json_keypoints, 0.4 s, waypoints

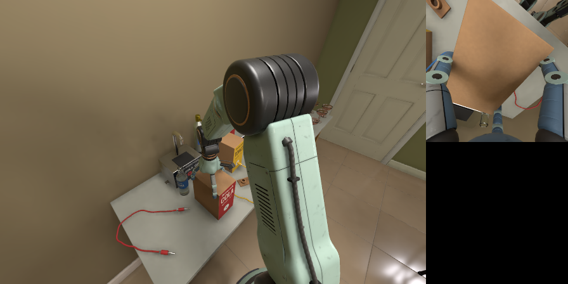R 411 -119 189, 0 0 -100, -13 99 0, 142, tips 0 -82 146, 67 41 147, -67 41 147. Base. Head -38 38. Camera 38 156 772, 62 -49 -62, -62 -79 0
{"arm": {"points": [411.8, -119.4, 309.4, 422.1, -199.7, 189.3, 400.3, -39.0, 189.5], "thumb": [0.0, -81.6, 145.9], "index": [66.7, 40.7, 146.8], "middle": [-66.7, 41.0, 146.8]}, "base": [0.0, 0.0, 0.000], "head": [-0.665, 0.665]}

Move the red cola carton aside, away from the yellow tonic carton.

{"arm": {"points": [411.4, -117.3, 331.8, 420.7, -191.7, 212.6, 400.9, -45.8, 211.0], "thumb": [0.0, -53.0, 151.8], "index": [34.1, 17.3, 152.6], "middle": [-33.4, 17.1, 152.4]}}
